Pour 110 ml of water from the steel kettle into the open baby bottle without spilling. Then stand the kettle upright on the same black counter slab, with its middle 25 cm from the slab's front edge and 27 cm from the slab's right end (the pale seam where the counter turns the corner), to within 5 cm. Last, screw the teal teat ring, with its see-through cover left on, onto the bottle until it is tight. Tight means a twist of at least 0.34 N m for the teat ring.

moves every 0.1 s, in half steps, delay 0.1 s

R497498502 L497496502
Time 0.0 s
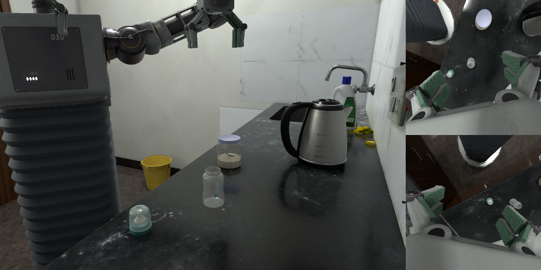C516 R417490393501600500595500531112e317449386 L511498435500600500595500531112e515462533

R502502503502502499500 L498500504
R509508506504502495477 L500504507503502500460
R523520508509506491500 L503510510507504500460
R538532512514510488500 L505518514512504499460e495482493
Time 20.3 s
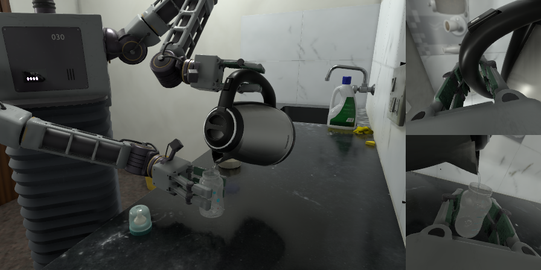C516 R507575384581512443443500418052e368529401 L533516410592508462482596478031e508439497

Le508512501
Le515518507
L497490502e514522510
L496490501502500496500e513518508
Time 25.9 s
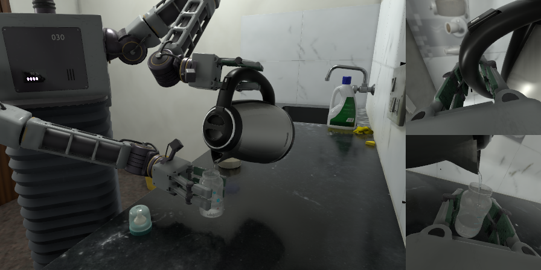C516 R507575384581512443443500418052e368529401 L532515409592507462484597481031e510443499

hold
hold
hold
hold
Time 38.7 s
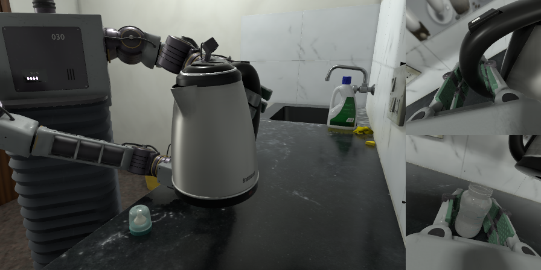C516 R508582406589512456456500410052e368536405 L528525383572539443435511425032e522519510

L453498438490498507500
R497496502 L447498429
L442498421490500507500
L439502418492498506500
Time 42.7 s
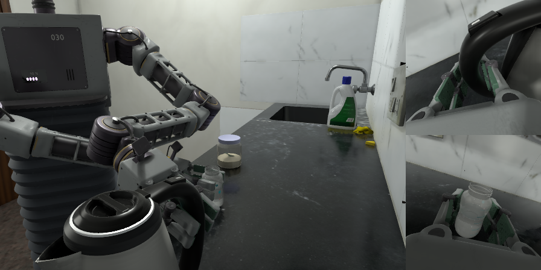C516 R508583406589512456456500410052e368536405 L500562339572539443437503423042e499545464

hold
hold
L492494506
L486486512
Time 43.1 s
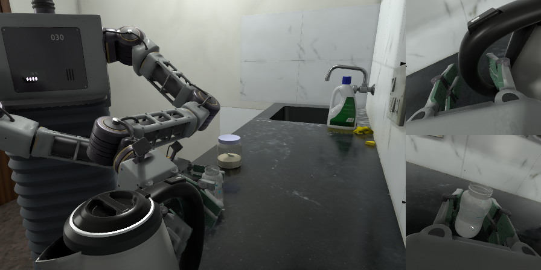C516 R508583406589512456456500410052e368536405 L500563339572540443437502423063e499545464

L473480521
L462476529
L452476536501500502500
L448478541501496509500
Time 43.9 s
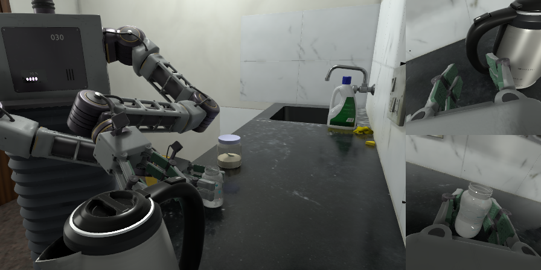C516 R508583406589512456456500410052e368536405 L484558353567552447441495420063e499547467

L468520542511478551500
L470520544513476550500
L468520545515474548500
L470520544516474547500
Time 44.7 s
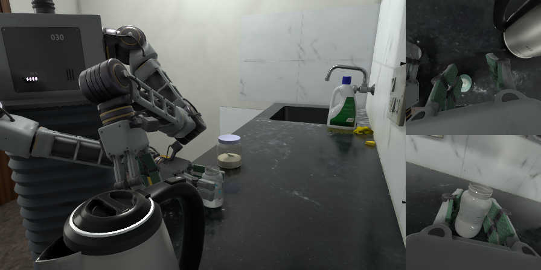C516 R508583406589512456456500410052e368536405 L472567371526595480482485403063e487558468

L475512535519474533500e542464500
L479512532519478531500e528474502
L483508524516484523500e516486501
L489502515510488515500e509492499
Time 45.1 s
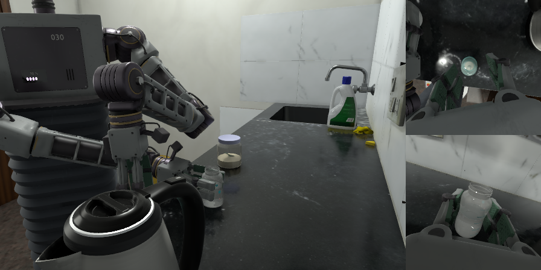C516 R508583406589512456456500410052e368536405 L467571378505600497501497400063e494553468

L493500507
hold
hold
hold
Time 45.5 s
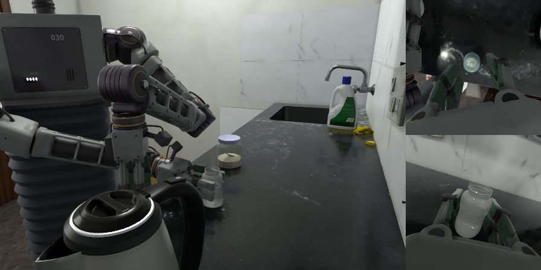C516 R508583406589512456456500410052e368536405 L467571379501600500505500400063e495552469

L498504504e505496504
L496514505e511492509
L497530507e519488513
L499544508e523486518
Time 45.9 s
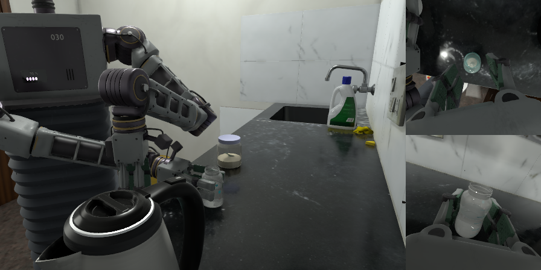C516 R508583406589512456456500410052e368536405 L466574380501600500505500400063e496551470

L500552507e520488518
L498552504e510496515
L498546501
L498536501
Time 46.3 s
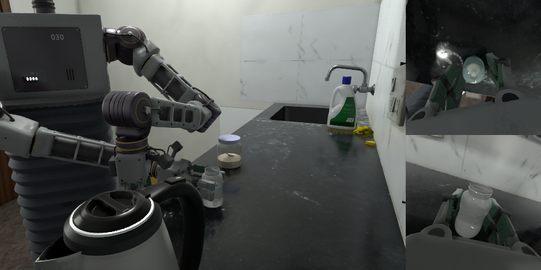C516 R508583406589512456456500410052e368536405 L467585381501600500505500400063e500549473

L498524501
L497512502
L497504502
hold
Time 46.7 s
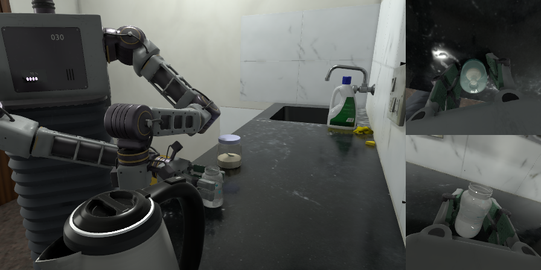C516 R508583406589512456456500410052e368536405 L467590381501600500505500400063e499550474

hold
L498496501500500500460
L498496501500500500460
L498496501500500500460
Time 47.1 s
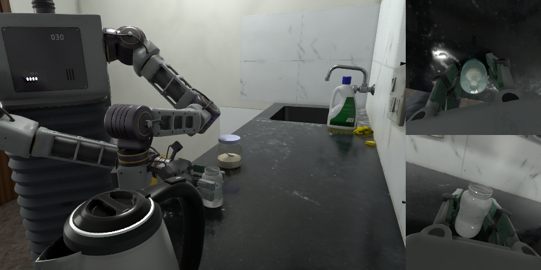C516 R508583406589512456456500410052e368536405 L467591381501600500505500400056e499550475

L498496501500500500460
L498496501500500500490
L498496501500500500490
L496496501500500500490
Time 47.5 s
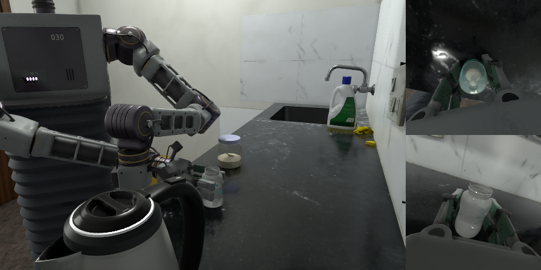C516 R508583406589512456456500410052e368536405 L467591381501600500505500400045e499550475

hold
hold
hold
hold
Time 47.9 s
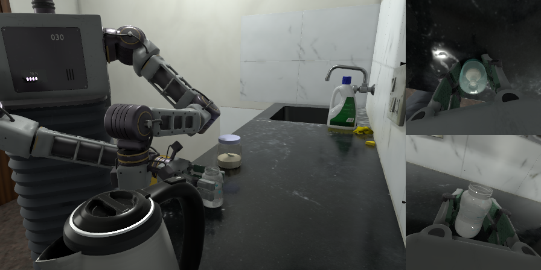C516 R508583406589512456456500410052e368536405 L466590381501600500505500400045e499550474

L498488501
L498478501
L498458501500496500500e510486490
L498440501500492500500e523466484
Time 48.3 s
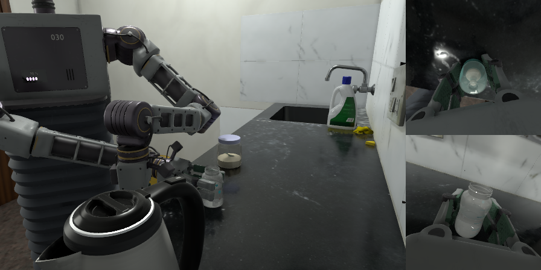C516 R508583406589512456456500410052e368536405 L467588381500600500506500400045e500550474

L499418498500480500500e535442477
L500404500500464500500e536432475
L502404503500446500500e524452478
L509416509500432500500
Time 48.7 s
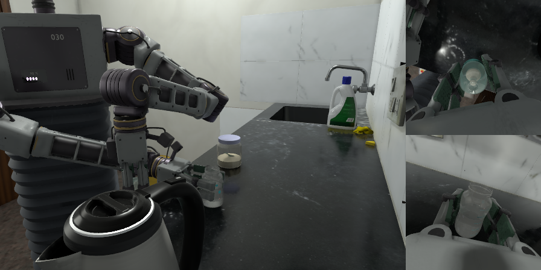C516 R508583406589512456456500410052e368536405 L467571381501600500525499403045e506540470

L519438513503420500500
L527462518503412500500
L531482522502408499500
L535492525502406499500
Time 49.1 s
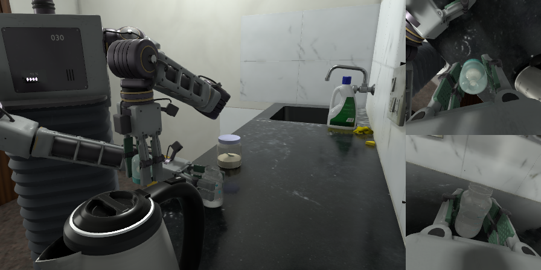C516 R508583406589512456456500410052e368536405 L471560384500600500575500434045e507537470

L536496526502404499500
L536498526502406499500
L535498525500408497500
L535498525502408499500e507502527
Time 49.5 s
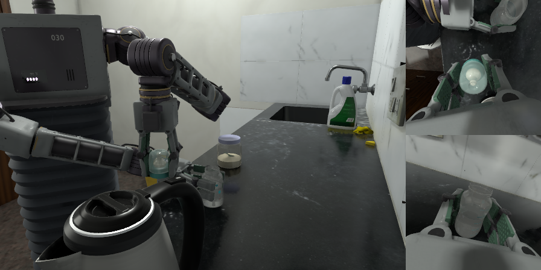C516 R508583406589512456456500410052e368536405 L480560389500600501600500497045e508541476

L535498525502408499500e511496529
L536496523500408500500e508498529
L535496525502408499500e508502529
L536496526502408499500e507500527
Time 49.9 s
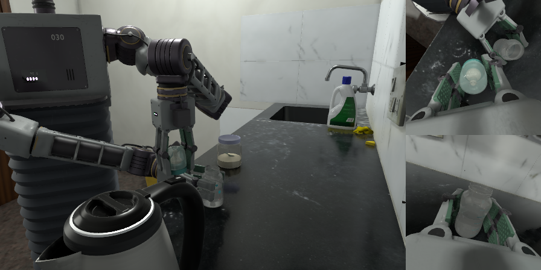C516 R508583406589512456456500410052e368536405 L488560394499600500579500561045e510541483

L537496525500406497500e505500528
L537496525500406497500e505502531
L536498526502408499500e504502527
L536498526502406499500e504502527
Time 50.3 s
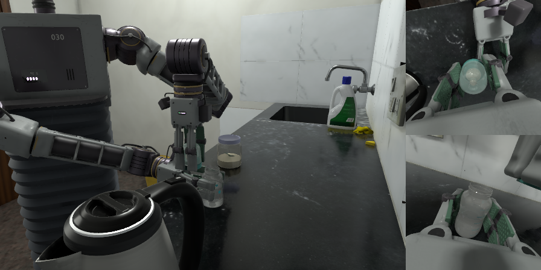C516 R508583406589512456456500410052e368536405 L496560399500600500523500597045e511541490

L537496525500406500500e502502528
L536496526500406500500e501502526
L535500525502406499500e500504524
L531504522500412497500e502498523
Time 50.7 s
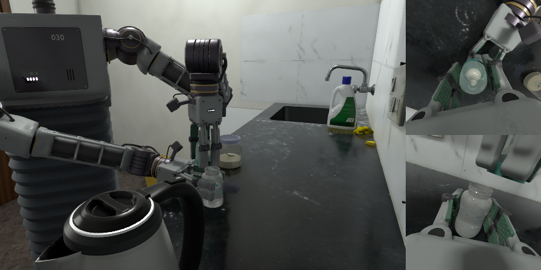C516 R508583406589512456456500410052e368536405 L504560404499600500456500590045e512541496

L522506517500426497500e512482524
L510506510502446499500e518472522
L503506505500468500500e514476512
L500504503500484500500
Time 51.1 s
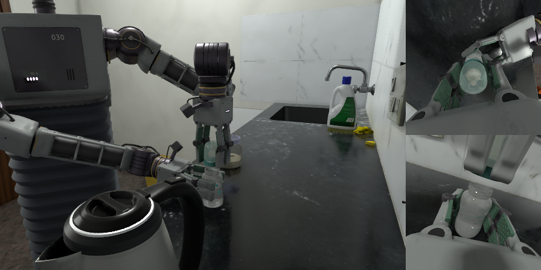C516 R508583406589512456456500410052e368536405 L508562406500600500419499559045e514538501

hold
hold
hold
L497498502e506494501
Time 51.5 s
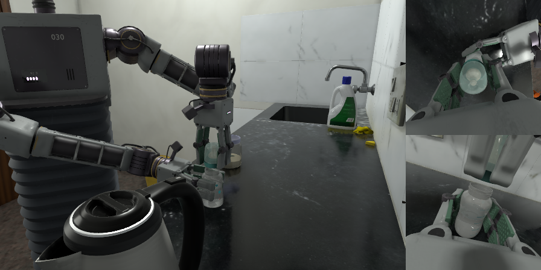C516 R508583406589512456456500410052e368536405 L508563406499600500417499555045e514537502

L495500503e508486504
L492500503e509484506
L492500503e507484507
L493502505e506488505
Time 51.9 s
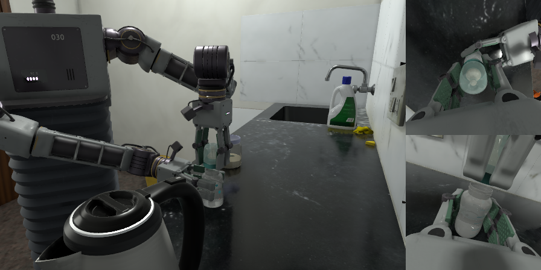C516 R508583406589512456456500410052e368536405 L508563407500600500417500555045e516535503

L495504503498500501500
L497508502
L498508501
L498508501
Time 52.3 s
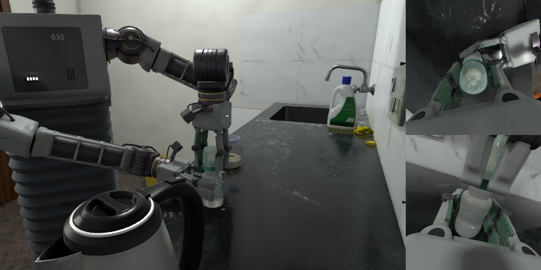C516 R508583406589512456456500410052e368536405 L507565407499600500417499555045e517533505

L498508501
L498508501
L497508502
L497508502
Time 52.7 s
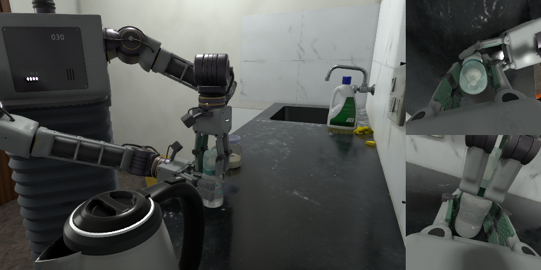C516 R508583406589512457456500410052e368536405 L507568407499600500417499555045e516534505

R498496501 L498496501
R498496501 L498496501
hold
hold
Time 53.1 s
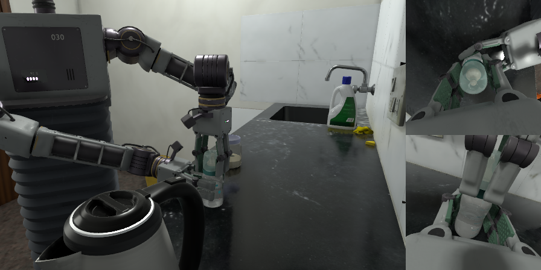C516 R508583406589512456456500410052e368536405 L507568407499600499417500555045e516534505

hold
hold
hold
L497498502500514500500
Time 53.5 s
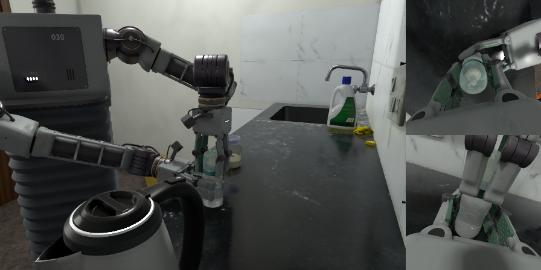C516 R508583406589512456456500410052e368536405 L507568407499600499417500555045e516534505

L497498502500536500500
L497500502500552500500
L498502501500558500500
L498500501500558500500
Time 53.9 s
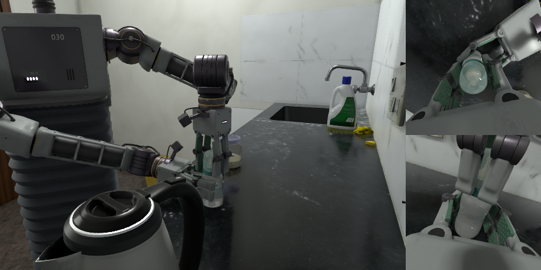C516 R508583406589512456456500410052e368536405 L507568407499600499435500576045e517532506

L498500501500558500500
L498500501499558498500
L498500501499558498500
L498500501499558498500
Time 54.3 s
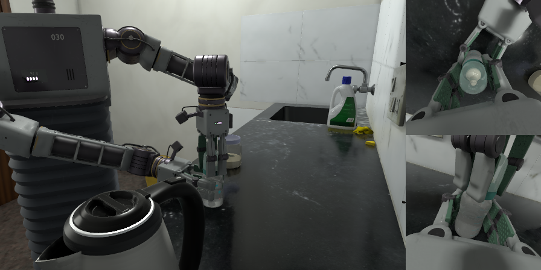C516 R508583406589512456456500410052e368536405 L507568407499600499472500596045e518530506

L498500501500558500500
L497500500500556500500
L497500500499556498500
L497500500499558498500
